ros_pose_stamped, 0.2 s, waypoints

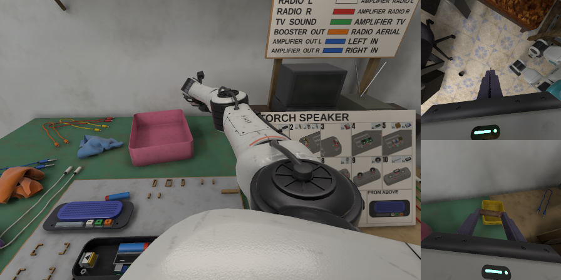R 318 -955 93, -18 -77 -61, -98 14 12, 64. L 435 246 151, 0 0 -100, -63 -78 0, 2. Base. Head -73 31. Camera 96 -86 470, 24 -82 -52, -96 -29 0
right_pose: {position: {x: 0.3180, y: -0.9551, z: 0.0934}, orientation: {x: 0.607, y: -0.662, z: 0.247, w: 0.364}}
right_gripper: {position: 0.0637}
left_pose: {position: {x: 0.4346, y: 0.2455, z: 0.1508}, orientation: {x: -0.942, y: 0.335, z: 0.000, w: 0.000}}
left_gripper: {position: 0.0022}
base: {forward: 0.0000, left: 0.0000, turn_left: 0.000}
head: {pan: -1.281, tilt: 0.542}

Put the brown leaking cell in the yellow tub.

right_pose: {position: {x: 0.3046, y: -0.9649, z: 0.0718}, orientation: {x: 0.584, y: -0.661, z: 0.266, w: 0.388}}
right_gripper: {position: 0.0540}
left_pose: {position: {x: 0.4346, y: 0.2456, z: 0.1507}, orientation: {x: -0.942, y: 0.335, z: 0.000, w: 0.000}}
left_gripper: {position: 0.0000}
